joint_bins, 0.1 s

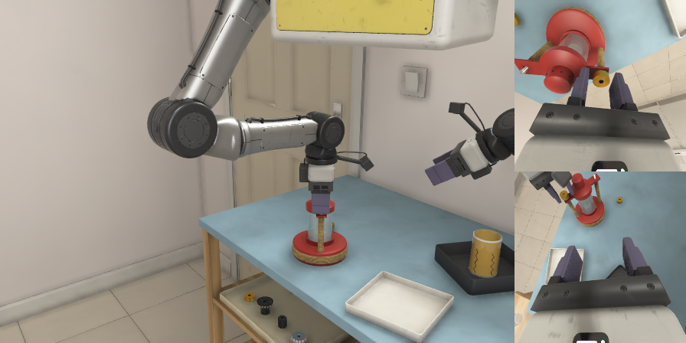R joints 15 34 -60 112 73 -51 122, 278 -5 239, -18 80 -58, 98 22 0, 66. L joints -41 7 -12 127 -2 -85 139, 128 194 153, 0 -1 -100, -82 -57 1, 35. Torso joints 666. Base. Camera -713 -417 598, 68 65 -33, 69 -73 -3

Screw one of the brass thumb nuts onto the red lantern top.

128 128 128 128 128 128 128 180 127 127 129 128 127 128 130 96 128 128 128 128
